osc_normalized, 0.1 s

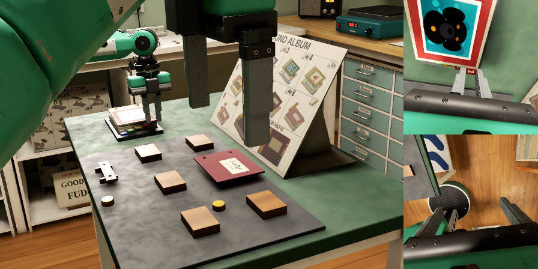R 411 -373 334, 0 0 -100, 0 -100 0, 110. L 581 457 47, -1 -10 -99, 100 -4 -1, 19. Camera 234 -752 474, 35 86 -36, 92 -40 -6

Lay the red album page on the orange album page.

[0.000, 0.000, 0.000, 0.000, 0.000, 0.000, -1.00, 0.000, 0.000, 0.000, 0.000, 0.000, 0.000, 1.00]
